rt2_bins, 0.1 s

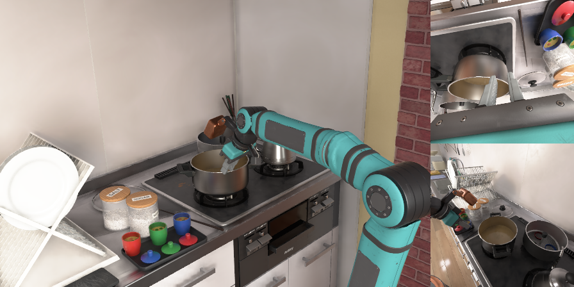R 518 -265 1038, 50 -16 -85, 28 96 -2, 22. Camera -153 1051 1711, 44 -82 -37, -89 -46 -5

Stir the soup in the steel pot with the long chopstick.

0 131 140 118 126 123 125 205
